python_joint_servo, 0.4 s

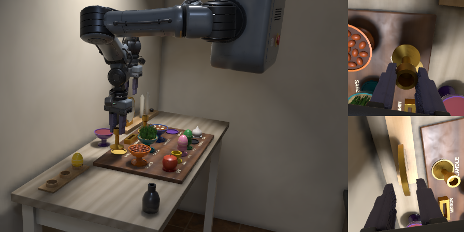R joints 91 31 -110 76 -71 6 41, 567 -239 188, -1 0 -100, -100 -7 0, 32. L joints 86 24 -113 100 -66 -8 72, 428 111 129, 0 0 -100, 100 -5 0, 30. Torso joints 666. Base. Camera -281 1340 634, 35 -89 -30, -92 -38 7
right.servo_j([1.585, 0.545, -1.919, 1.319, -1.243, 0.102, 0.722])
right.gripper.move(0.032)
left.servo_j([1.498, 0.422, -1.979, 1.753, -1.155, -0.140, 1.262])
left.gripper.move(0.030)
torso.move(0.666)
base.move(0.000, 0.000, 0.000)

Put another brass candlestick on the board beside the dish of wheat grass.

right.servo_j([1.583, 0.542, -1.920, 1.307, -1.240, 0.100, 0.717])
left.servo_j([1.464, 0.286, -1.986, 1.604, -1.130, -0.118, 1.260])
left.gripper.move(0.025)
